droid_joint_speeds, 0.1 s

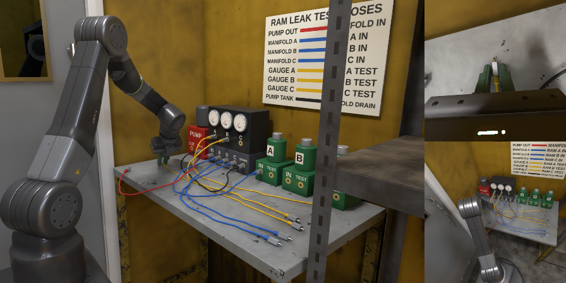R joints -33 39 79 34 45 -70, 535 347 16, 8 52 -85, 99 -14 0, 15. Torso joints 325. Base. Camera -31 -711 376, 59 77 -23, 79 -61 0

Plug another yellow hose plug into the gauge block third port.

[0.01, -0.03, 0.00, -0.02, 0.04, 0.02, 1.00, 0.001, 0.000, 0.000, 0.00]
